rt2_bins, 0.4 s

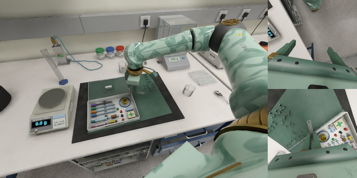R 473 -259 82, 0 -1 -100, -72 69 -1, 8. L 342 382 237, 0 0 -100, -57 82 0, 110. Base. Camera 148 -43 509, 57 -37 -73, -54 -84 0

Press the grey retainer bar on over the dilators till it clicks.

0 133 163 129 128 127 69 255 128 128 128 128 128 128 0 128 128 128
